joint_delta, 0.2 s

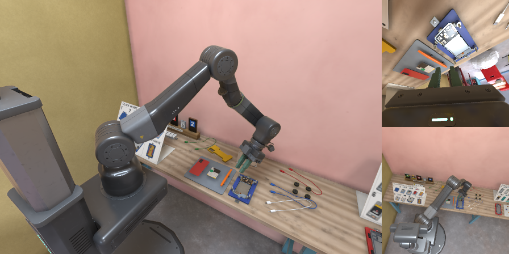R joints 33 65 66 0 79 5, 442 -329 99, -41 27 -87, -61 -79 4, 22. Torso joints 439. Base. Camera -228 -478 711, 72 45 -52, 54 -84 2

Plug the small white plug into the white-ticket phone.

R551528438493538481500 B500500500
